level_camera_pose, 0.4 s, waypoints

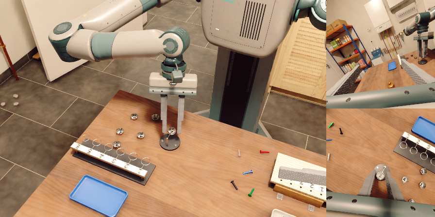R 22 729 638, -2 95 -33, -100 0 7, 32. L 226 544 309, -97 7 25, 26 30 92, 128. Camera 785, 0 71 70, 100 1 0
R505682409498595467400500507032 L556636327403507525526530592128

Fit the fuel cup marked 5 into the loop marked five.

R496673408495594467401500515032
